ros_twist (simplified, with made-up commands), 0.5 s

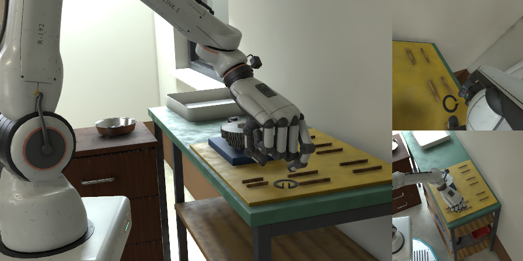R 499 179 46, -1 0 -100, 75 -66 -1, 32, tips 23 29 160, 22 104 162, 9 62 105, -14 57 94, -30 56 85. Camera 376 -821 399, -4 97 -26, 100 3 -5

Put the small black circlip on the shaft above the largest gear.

twist: {linear: {x: 0.006, y: -0.005, z: -0.011}, angular: {x: 0.00, y: 0.00, z: -0.05}}
gripper: {position: 0.032}
thumb: {thumb_x: 0.000, thumb_y: 0.000, thumb_z: 0.000}
index: {index_x: 0.000, index_y: 0.000, index_z: 0.000}
middle: {middle_x: 0.000, middle_y: 0.000, middle_z: 0.000}
ring: {ring_x: 0.000, ring_y: 0.000, ring_z: 0.000}
little: {little_x: 0.000, little_y: 0.000, little_z: 0.000}
